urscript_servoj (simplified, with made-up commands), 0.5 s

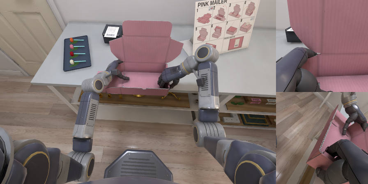R joints 13 35 -14 83 48 -111 -72, 472 -126 25, 0 -1 -100, -1 100 -1, 6, tips 16 40 122, 20 61 124, 4 62 123, -13 62 120, -27 63 109. L joints 8 9 -9 96 29 -44 17, 571 95 29, 36 -61 -70, -93 -24 -27, 70, tips 15 -5 124, 21 -89 125, 4 -89 125, -12 -90 122, -27 -92 108. Torso joints 477. Base. Camera 101 4 564, 53 3 -85, 5 -100 0
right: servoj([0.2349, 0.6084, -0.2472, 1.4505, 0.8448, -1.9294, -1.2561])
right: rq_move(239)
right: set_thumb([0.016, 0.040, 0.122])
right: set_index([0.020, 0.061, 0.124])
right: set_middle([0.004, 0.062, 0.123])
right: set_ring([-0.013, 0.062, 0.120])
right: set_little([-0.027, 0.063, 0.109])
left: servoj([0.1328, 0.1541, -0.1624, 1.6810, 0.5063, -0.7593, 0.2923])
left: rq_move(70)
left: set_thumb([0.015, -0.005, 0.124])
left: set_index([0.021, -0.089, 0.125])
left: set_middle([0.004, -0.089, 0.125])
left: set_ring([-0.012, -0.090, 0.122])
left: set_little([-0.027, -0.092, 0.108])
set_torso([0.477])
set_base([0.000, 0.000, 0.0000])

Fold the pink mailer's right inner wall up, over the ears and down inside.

right: servoj([0.3035, 0.8286, -0.3817, 1.3543, 1.0172, -1.9349, -1.1321])
right: rq_move(129)
right: set_thumb([0.015, 0.012, 0.124])
right: set_index([0.020, 0.078, 0.125])
right: set_middle([0.004, 0.078, 0.124])
right: set_ring([-0.013, 0.076, 0.121])
right: set_little([-0.027, 0.080, 0.109])
left: servoj([0.1296, 0.1490, -0.1661, 1.6830, 0.5007, -0.7533, 0.2875])
left: rq_move(60)
left: set_thumb([0.012, -0.001, 0.124])
left: set_index([0.021, -0.088, 0.126])
left: set_middle([0.004, -0.090, 0.125])
left: set_little([-0.027, -0.092, 0.109])
set_torso([0.476])
set_base([0.000, 0.000, -0.0001])
